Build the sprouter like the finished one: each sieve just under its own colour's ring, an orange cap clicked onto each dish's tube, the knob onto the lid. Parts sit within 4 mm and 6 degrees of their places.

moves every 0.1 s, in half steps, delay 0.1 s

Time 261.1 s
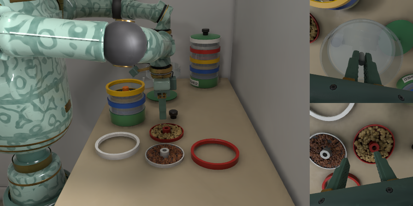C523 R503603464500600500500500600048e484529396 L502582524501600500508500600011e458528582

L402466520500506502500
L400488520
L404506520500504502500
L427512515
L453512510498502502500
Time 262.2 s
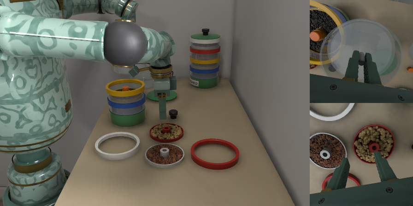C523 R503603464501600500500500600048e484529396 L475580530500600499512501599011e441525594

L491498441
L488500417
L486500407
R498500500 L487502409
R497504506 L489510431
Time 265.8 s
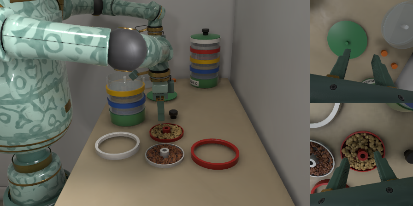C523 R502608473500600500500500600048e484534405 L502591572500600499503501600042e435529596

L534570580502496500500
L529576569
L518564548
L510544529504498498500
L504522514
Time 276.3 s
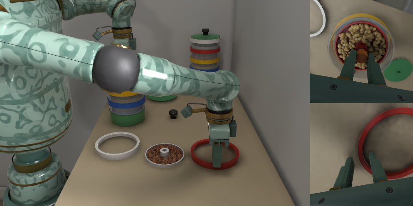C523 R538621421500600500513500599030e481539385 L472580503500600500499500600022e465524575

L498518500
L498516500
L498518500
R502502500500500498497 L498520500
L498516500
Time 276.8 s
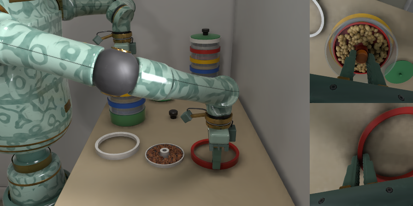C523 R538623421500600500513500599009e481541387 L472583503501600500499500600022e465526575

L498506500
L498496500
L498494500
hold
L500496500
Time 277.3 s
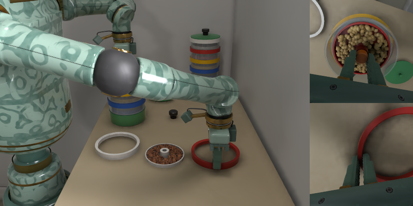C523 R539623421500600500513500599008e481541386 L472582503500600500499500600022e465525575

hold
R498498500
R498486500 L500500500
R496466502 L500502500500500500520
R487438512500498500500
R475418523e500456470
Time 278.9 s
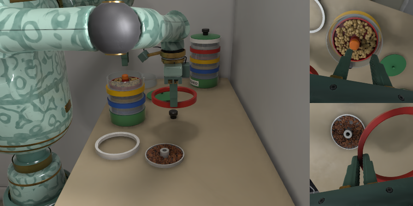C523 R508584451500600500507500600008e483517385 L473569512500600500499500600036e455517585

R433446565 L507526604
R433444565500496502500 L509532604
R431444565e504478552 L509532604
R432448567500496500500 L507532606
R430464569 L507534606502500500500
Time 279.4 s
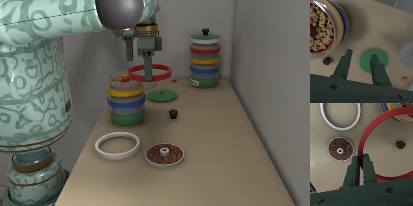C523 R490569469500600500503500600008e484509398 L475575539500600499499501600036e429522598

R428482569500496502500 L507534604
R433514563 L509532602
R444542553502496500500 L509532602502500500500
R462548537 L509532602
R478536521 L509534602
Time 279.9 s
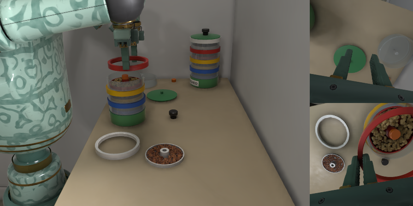C523 R473572485500600499500501600008e484513414 L477585567500600499499501600036e413522602

R491518507 L506544596502500500500
L505554590
L506564580
L506568568
L504556546502502500500
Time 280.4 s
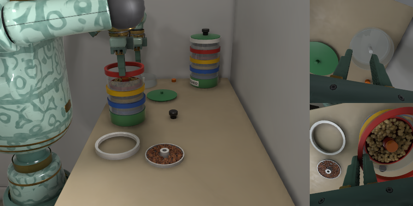C523 R471575487500600500500500600008e484514415 L479599591499600499499501600036e412523602

L501536526
L501518510
hold
hold
hold
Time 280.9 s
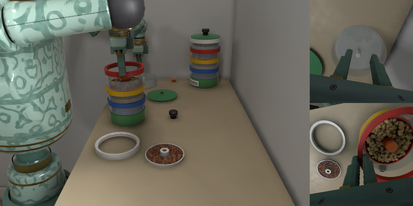C523 R471575487500600500500500600008e484514415 L480606597500600500500500600036e413524602

hold
R498508500 L508512497
R496518502 L518530496
R498522502 L522546497
R500518500 L518554498
R500512498 L510550499
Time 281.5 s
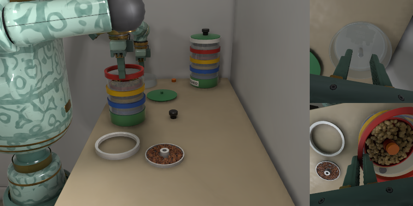C523 R471578487500600500500500600008e484516416 L483611596500600500500500600036e418526601

R498508498 L504538498500500500473
R498506500 L500520498
R500504500500500500540
hold
hold
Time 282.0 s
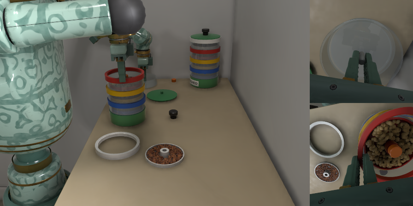C523 R471581487500600500500500600023e484518416 L485620596499600500500500600011e422530600

L498500500500500498497
L500496500
R498492500 L500484498
R498482500 L499464492
R498460498e500482496 L497442472500502500500
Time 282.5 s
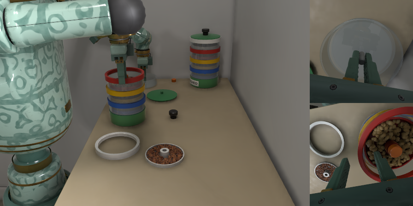C523 R471580487500600500500500600048e484516416 L485618596500600500500500600011e420528600

R500438498e498470498 L494424450500504500500
R501416494 L492418434500504500500
R506408483 L491418427500504500500
R521448459 L490418423500504500500
R537502437 L488420421500506500500
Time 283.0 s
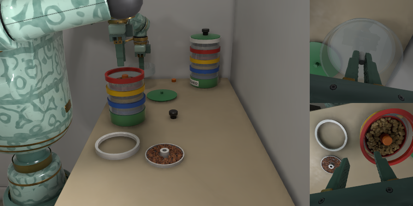C523 R472561485501600500500500600048e483506411 L482598581500600500503500600011e416524601

R541546426 L490420421
R540570429 L492420420498504502500
R538580431e503554429 L490424419498506502500
R540580431 L487428415e542488495
R540580431 L486440407500504500500
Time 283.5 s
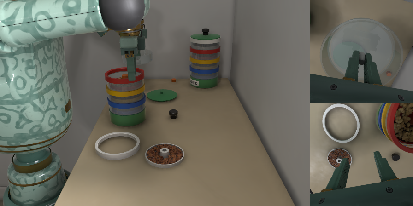C523 R482574468500600500500500600048e484514395 L480579562500600500508500600011e419523601

R538578431 L488452399500506500500
R538578431 L485472395
R540578431 L486486401498504500500
R538578433500500500500 L488494423498504500500
R535572437 L492498449
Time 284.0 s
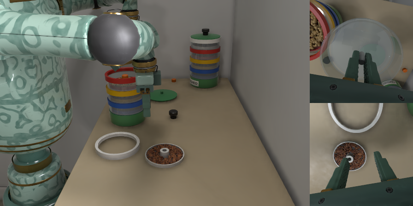C523 R492596450500600500500500600048e481525379 L476569537500600501511499599011e436520596

R526554452 L495500474
R516534470
R508516485
hold
hold
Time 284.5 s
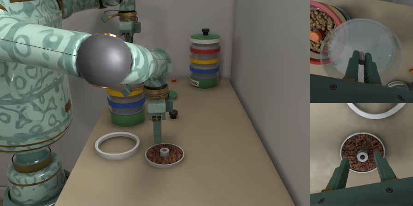C523 R499609438500600500500500600048e478531372 L475569530500600500512500599011e442520594

hold
hold
hold
R498498502
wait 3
R508510499 L498498486
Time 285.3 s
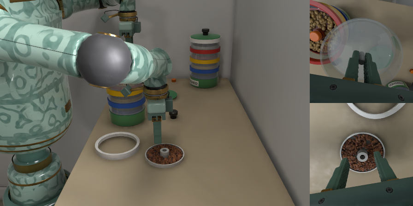C523 R499609439500600500500500600048e478531372 L475569530500600500512500599011e442520594

R518524500 L496498468
R524540499 L492498438
R522548497 L490498417
R512546499 L488500405
R504534500500500500474 L487502409
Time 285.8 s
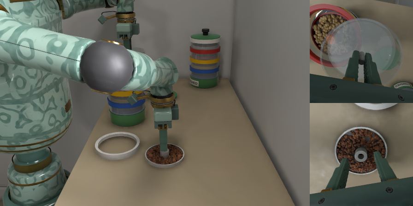C523 R503618439499600500500500600048e479537376 L474569516500600500512500599011e457518583

R500518500 L489510431
L493518457
L496524480
L499522494
R498504500500500498495 L500516500
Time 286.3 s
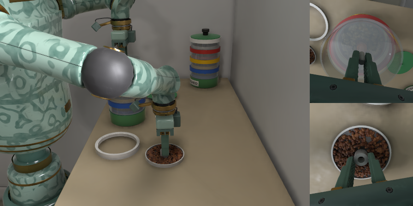C523 R504621439499600500500500600026e479538376 L472573503500600501512499599011e466520574

R498502500 L500512500
R498488500500500500500
R495470505 L500502500500500500531
R488438516
R477416529e508460503
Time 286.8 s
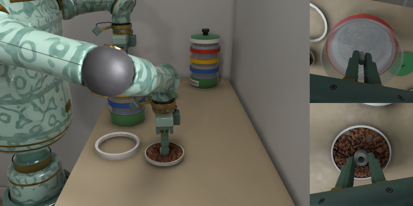C523 R503617439500600500500500600026e479534376 L472575503500600500512500599032e466521574

R470406538 L498500500
R467406542 L498498500
R467406544 L498492500
R465406545 L498482500
R465406545 L500462500500498500500
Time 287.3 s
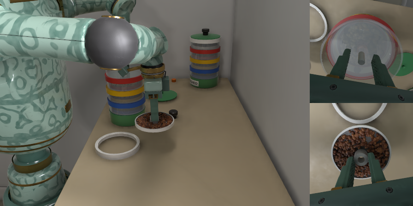C523 R496594449500600500500500600026e481524379 L472575503500600500512500599042e466520574

R465408545 L502442504500494500500
R463410547 L514426514500484500500
R460414551e504456546 L530424531500476500500
R453428562e505468556 L549460552500474500500
R447446573 L563504569500474500500
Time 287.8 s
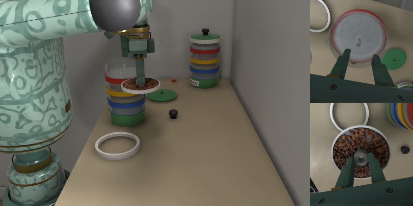C523 R487570461500600500500500600026e483510389 L475560506500600500502500600042e462509577

R443468578 L568536576500472500500
R445484577 L566548577502472500500
R455494558 L560554577502474500500
R470498536 L556556580502474500500
R486500518 L552556582502472498500
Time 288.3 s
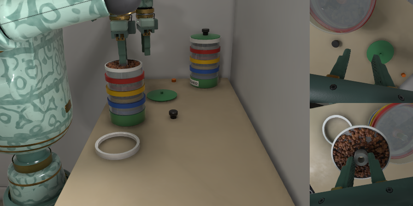C523 R473562480500600499500501600026e483505408 L492567525499600500477500597042e454516586

L551556584502472498500
L545556587502474498500
L539556588502474500500
L533554591502472500500
L530554593502472498500
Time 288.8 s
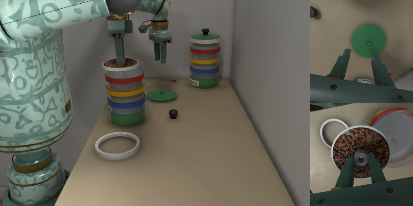C523 R471562482500600500500500600026e483506411 L505582548499600500453500588042e447524590

L524554596502472498500
L518554597502474498500
L516554599502474500500
L516552599502474500500
L520550596502472498500
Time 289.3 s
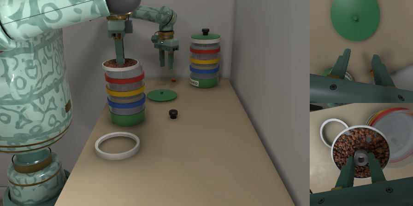C523 R471562482500600500500500600026e483506410 L513597576499600500430500572042e444530592

L524548596502472498500
L530546595502474500500
L533542589502476500500
L528530565502482500500
L519518542502488500500
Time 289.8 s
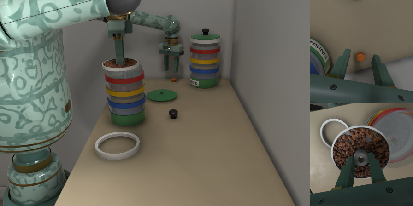C523 R471562482500600500500500600026e483506410 L520608601499600499415500553042e453536585

L509510521
L503504506
hold
hold
hold
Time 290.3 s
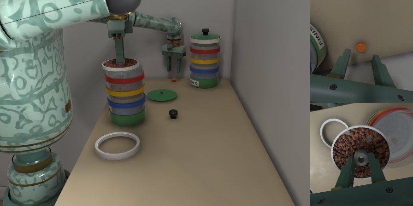C523 R471562482500600500500500600026e483506411 L522610604499600499413500550042e456538582

hold
R500500498
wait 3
R499498508 L498512500
R499498522 L498526500
R499498542 L498538500
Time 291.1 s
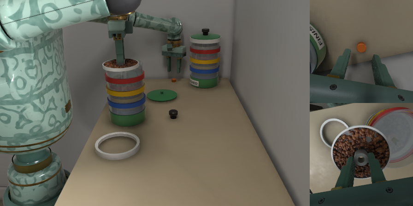C523 R471562483500600500499500600026e483506413 L522612604499600500413500550042e457539581

R499500561 L498544500
R501500570 L498542500
R501502570 L500532498500500498460
R501508554e486512552 L500516498500500498460
R500514534e492520535 L498504500500500500466
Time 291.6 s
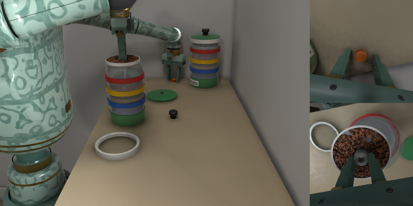C523 R471562498499600499500501600026e480505426 L522622605500600500413500550034e459544577

R500518516e498518514
R499522504
R500528500
R500532500 L500498498
R500530500 L500486496
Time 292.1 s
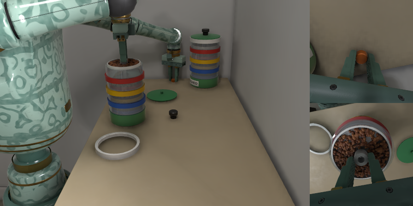C523 R471569503500600500500500600026e479511431 L522622605500600500413500550021e460544576

R498528500 L497468492500502500500
R498518498 L486448471500508500500
R498508498500500500520 L475438447500514500500
L465436430500518500500
L460438422498518500500
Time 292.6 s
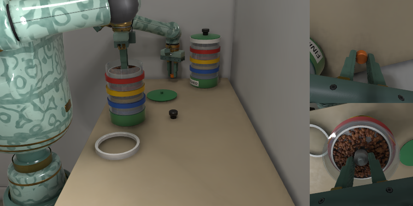C523 R471574503500600500500500600046e479514431 L519611597500600501417500556021e448536588

L458440419498518500500
L457440415498518500500
R500492500 L459440414498518502500e474468517
R500484500 L459440416498518502500
R500468498 L459440416498520502500
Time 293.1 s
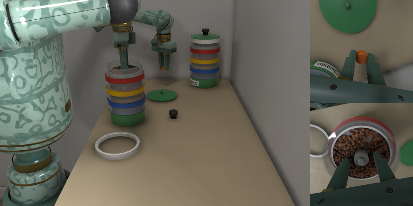C523 R471574503500600500500500600046e479513431 L508596575501600501428500569021e438528595

R500450496500498500484 L459440416498520502500
R504432481 L459440416498518502500
R511424460500498500500 L459442414500518500500
R520452433500496500500 L459442414500518500500
R525492412500496500500 L459440414498518502500
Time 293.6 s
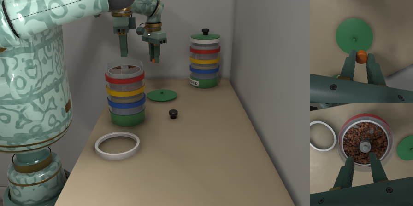C523 R473560499500600500498500600030e480504426 L497582555501600500440500580021e438524595

R524522402500496500500e521516407 L461440414498518502500
R520536401e516526403 L461440414498520502500
R510542402498496500500e510530404 L459442414500520502500
R498544403498496500500 L457444413500518500500
R486544403498496500500 L456456409498518500500
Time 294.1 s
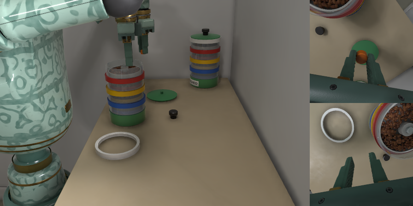C523 R478564474500600500495500600030e484507401 L487566533500600500454500589021e445518592

R476542404 L454468405498520502500
R467542409498496500500 L454488405498518502500
R459544412 L457506411498516500500
R456552421500496502500 L465514430498514500500
R457560429500496502500 L476512453498510500500
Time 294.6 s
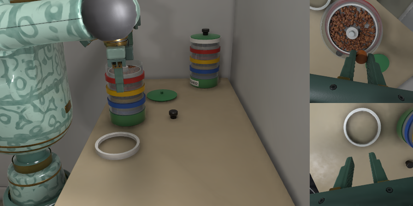C523 R471577447501600500491500600030e479515373 L474561507500600500471500596021e463510577

R467576446498496500500 L487508475
R477590464 L495502493500502500500
R490596483498496500500e493562491
R497594494
R500574498500498500500 L500500500
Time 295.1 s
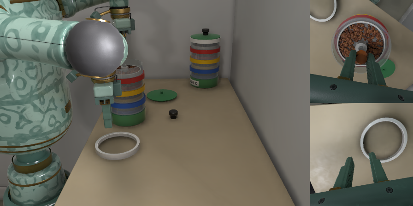C523 R464598437500600500488500599030e476526367 L472563503500600500474500597021e465510574

R498548500
R498522500
R500506500
R500500500
hold
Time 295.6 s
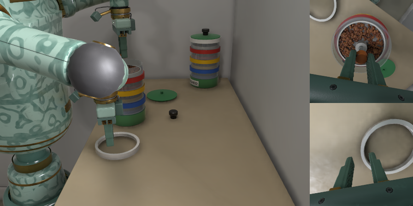C523 R464609436500600500487500599030e476534367 L472563503500600500474500597021e465510574

R500500500
R508510501 L498504500
R516524502 L498510498
R521540504 L500518498
R521550504 L500522498
R512548503 L498522500
